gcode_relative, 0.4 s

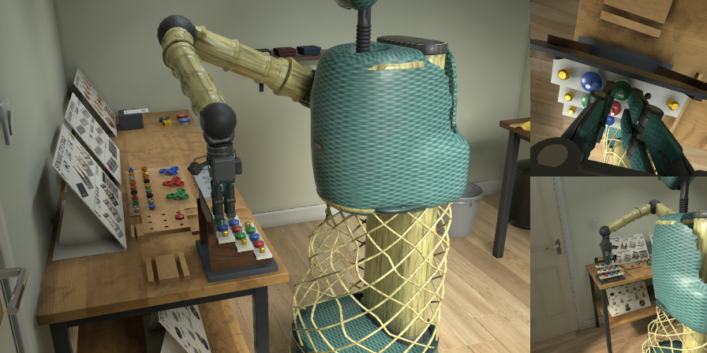R 592 187 144, 0 1 -100, -18 -98 0, 19. Base. Camera 1031 1366 711, -40 -84 -36, -90 44 -3

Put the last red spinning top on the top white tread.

G91 G1 X-9.5 Y-37.0 Z18.9 A0.0 B0.0 C0.0 S21.2
